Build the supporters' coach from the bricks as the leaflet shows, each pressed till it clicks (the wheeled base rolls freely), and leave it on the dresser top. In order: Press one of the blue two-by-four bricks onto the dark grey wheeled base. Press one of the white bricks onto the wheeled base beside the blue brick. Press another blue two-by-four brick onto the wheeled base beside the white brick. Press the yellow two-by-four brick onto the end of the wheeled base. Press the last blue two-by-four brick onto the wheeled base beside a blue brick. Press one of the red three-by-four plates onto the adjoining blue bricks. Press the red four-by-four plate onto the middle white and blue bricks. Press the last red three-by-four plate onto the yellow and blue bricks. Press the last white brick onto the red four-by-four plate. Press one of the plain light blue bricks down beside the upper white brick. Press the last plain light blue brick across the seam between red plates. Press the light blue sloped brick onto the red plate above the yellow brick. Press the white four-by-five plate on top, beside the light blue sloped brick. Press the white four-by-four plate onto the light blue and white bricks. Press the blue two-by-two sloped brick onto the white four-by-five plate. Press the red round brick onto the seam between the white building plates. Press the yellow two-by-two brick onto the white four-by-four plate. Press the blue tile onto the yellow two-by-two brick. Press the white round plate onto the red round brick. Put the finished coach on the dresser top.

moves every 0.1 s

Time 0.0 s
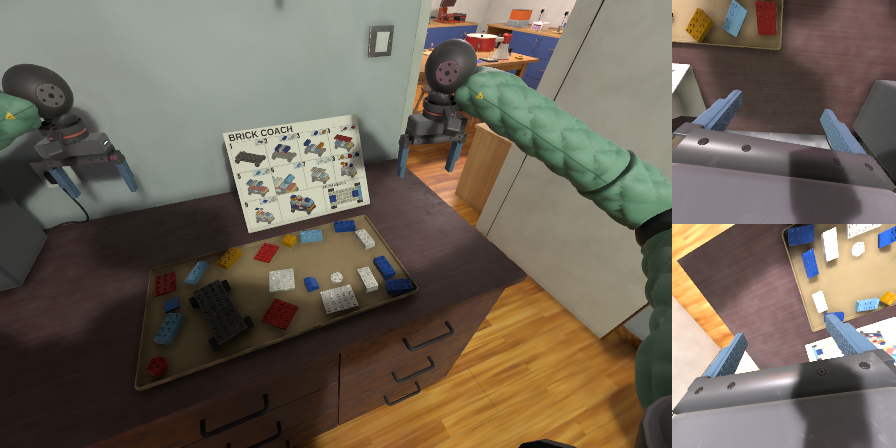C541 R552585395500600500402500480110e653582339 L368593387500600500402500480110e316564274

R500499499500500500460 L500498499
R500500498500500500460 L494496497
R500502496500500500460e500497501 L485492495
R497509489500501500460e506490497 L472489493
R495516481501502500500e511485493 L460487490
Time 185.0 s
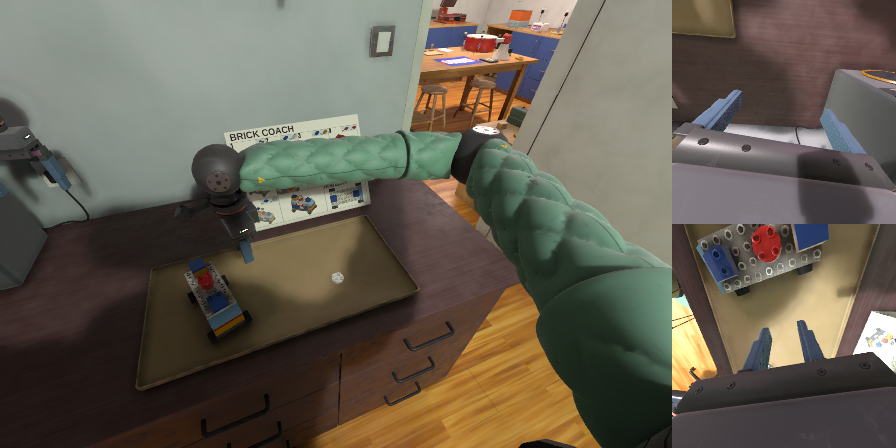C541 R452618361499600500444499583037e574567380 L338588380500600500402500480110e311560259

R555499506500505499500
R555499507499504499500
R556499507499504499500
R555499506500504500500
R557501506500505500500
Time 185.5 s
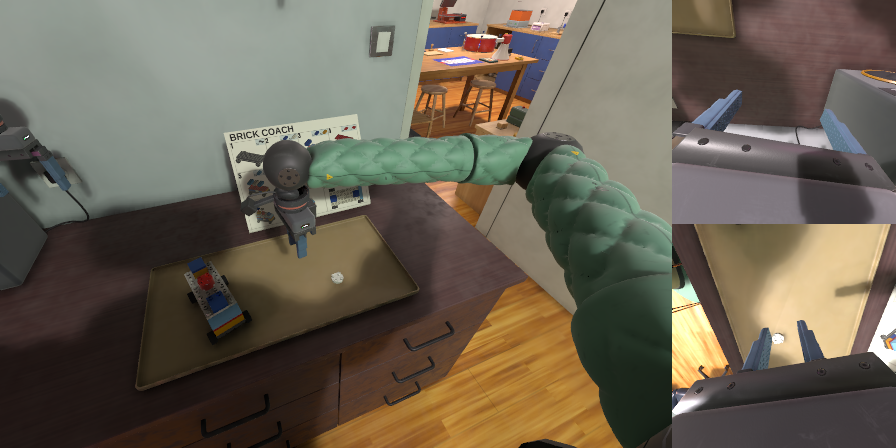C541 R482618365499600500451499587037e605567373 L337588380500600500402500480110e311560259

R553507506500504500500e548500480
R549514506500504499500
R538525505500503499500
R526535503500502500500
R514537501500501500500
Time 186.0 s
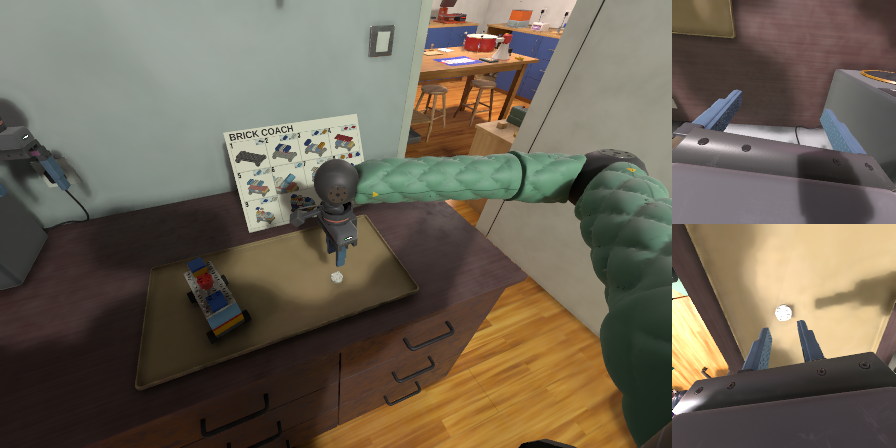C541 R501631368500600500456500590037e627570362 L337587380500600500402500480110e310560259

R506534500
R502526499
R501516499
R501506499
hold
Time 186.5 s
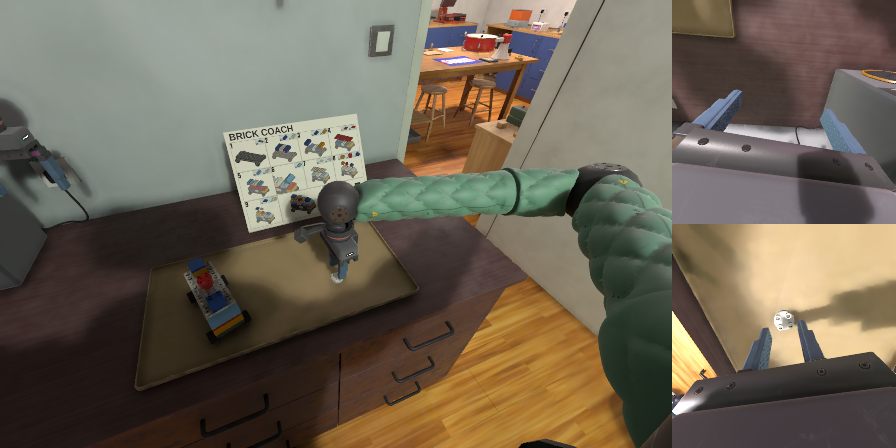C541 R502641368500600500456500590037e628576360 L337588380500600500402500480110e310560259

hold
hold
R500503499
R500507499
R500509499
R500508499
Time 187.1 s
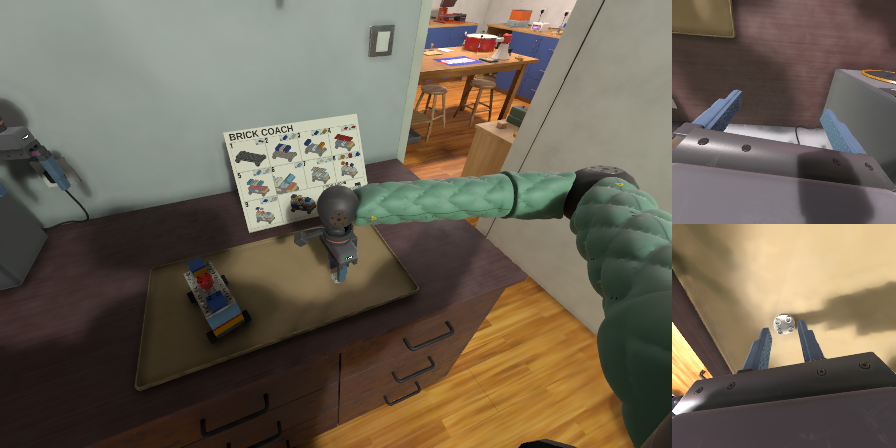C541 R502644368500600500456500590037e627578360 L337588380500600500402500480110e310560259

R501508499
R501507499
hold
R501500499
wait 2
R501499500500500500490
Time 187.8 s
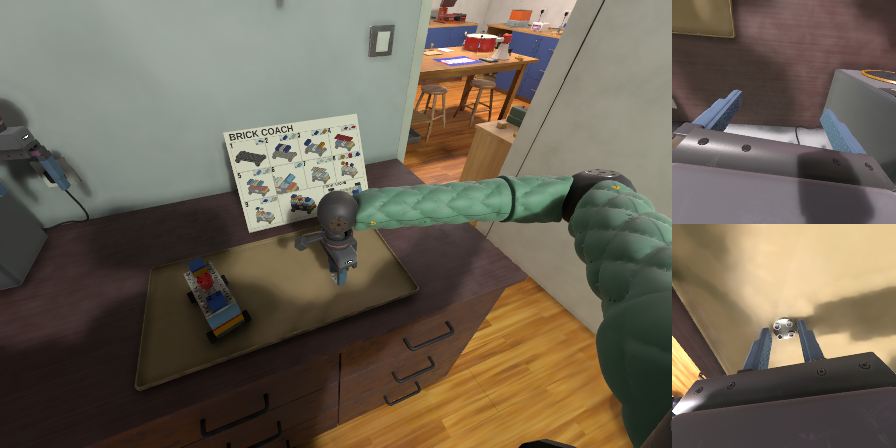C541 R502647367500600500456500590037e627579360 L337588380500600500402500480110e310560259

hold
hold
hold
R501499499
R501501499
R501501499500500500473
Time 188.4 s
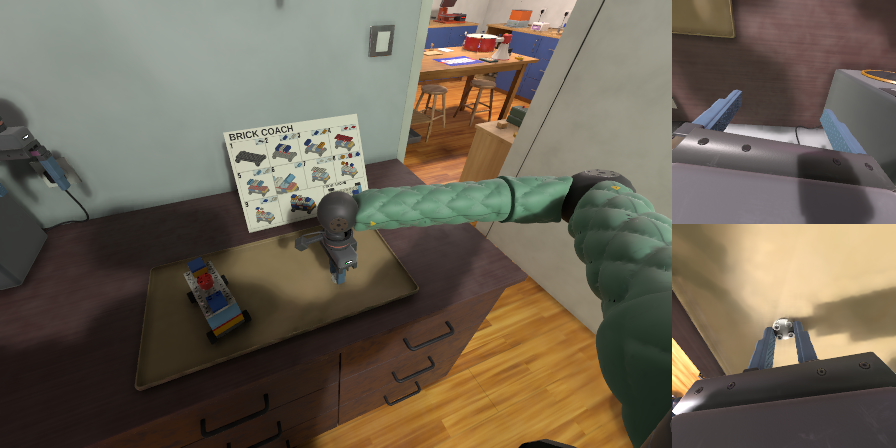C541 R502647368500600500456500590024e627580360 L337588380500600500402500480110e310560259

R501500499
hold
hold
R498496498500502500500
R494488497500504500500e491496506
R486478495500508500500e485494510
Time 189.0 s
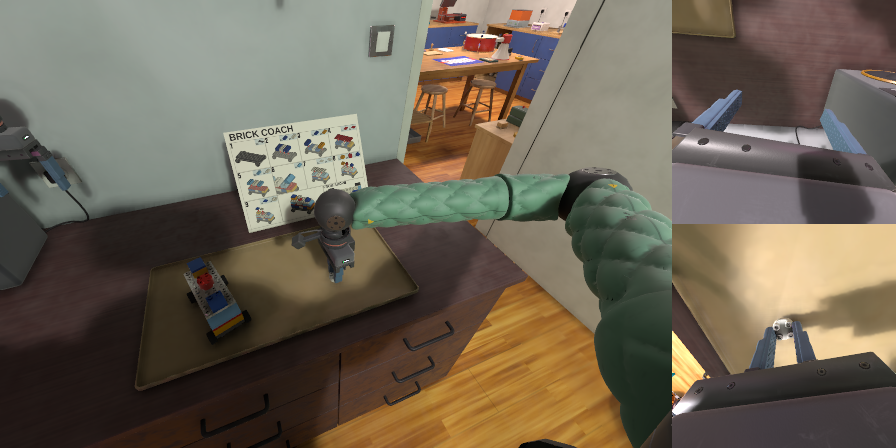C541 R500646367500600500459500591024e626579361 L337588380500600500402500480110e310560259

R474468492500514501500e472491516
R466464490500518500500e464492520
R464463490500519500500
R463464489500520500500
R463465488500520500500
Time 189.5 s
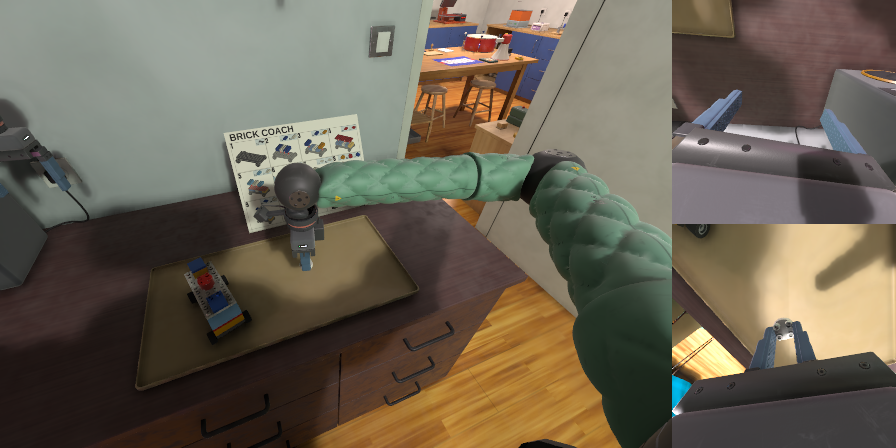C541 R481626362500600500494500600024e609574370 L337588380500600500402500480110e311560259

R461468487500521500500
R459474487500523501500
R454481487500525501500
R451490486500526500500
R450497485500527500500
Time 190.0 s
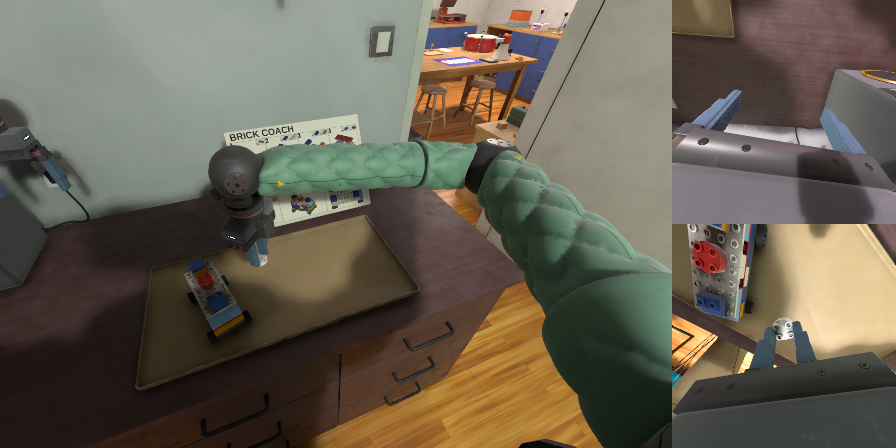C541 R456616355501600499538500592024e582572378 L337588380500600500402500480110e311560259

R451499485501527500500
R452499485501526501500e445504503
R455498486500524501500
R464499488500520501500
R474501491500515500500
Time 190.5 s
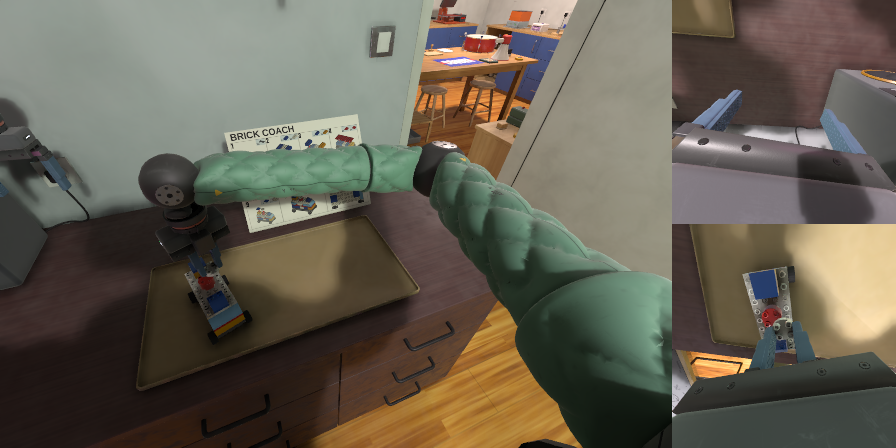C541 R433617349500600500574500568024e556574380 L338588380500600500402500480110e312560259

R484501495501510500500
R494500497
R499499499500501501500
R501499500
hold
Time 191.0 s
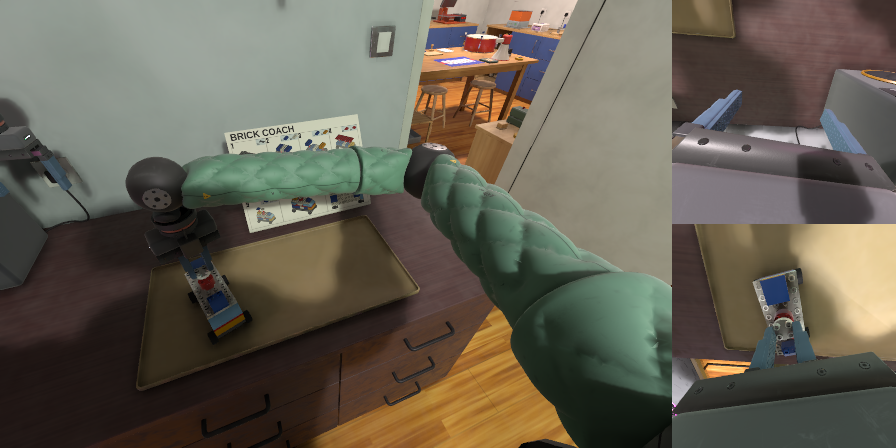C541 R430618348500600500578500563024e551575379 L338588380500600500402500480110e311560259

hold
hold
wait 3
R501500499
R501503498500501500500
R501505498
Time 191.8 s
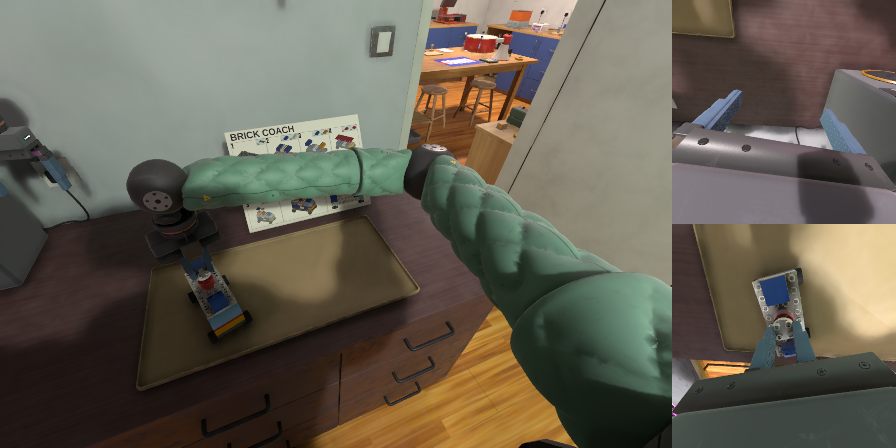C541 R430619348500600500578500562024e551575379 L338588380500600500402500480110e311560259

R501505499
R501505499
R501506499
R501506499
R501506499
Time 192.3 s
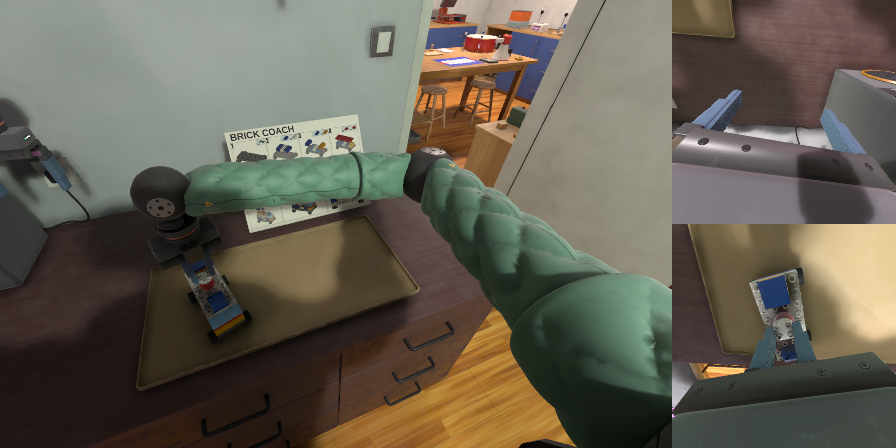C541 R429622348500600500578500562024e551577379 L338588380500600500402500480110e311560259

R501507499
hold
R501504499
hold
hold
